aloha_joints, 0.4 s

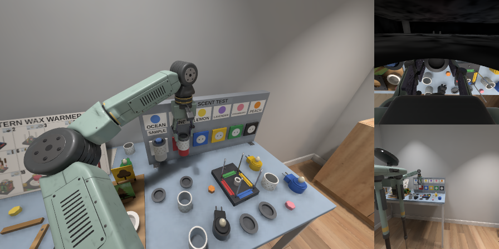R joints -34 110 65 97 68 109 108, 664 -149 194, 5 0 -100, 1 -100 0, 54. Torso joints 545. Base. Camera 242 -28 499, 82 -27 -51, -31 -95 0
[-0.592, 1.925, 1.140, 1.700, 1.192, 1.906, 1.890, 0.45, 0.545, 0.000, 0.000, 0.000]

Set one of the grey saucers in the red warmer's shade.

[-0.595, 1.917, 1.147, 1.712, 1.199, 1.897, 1.886, 0.43, 0.545, 0.000, 0.000, 0.000]
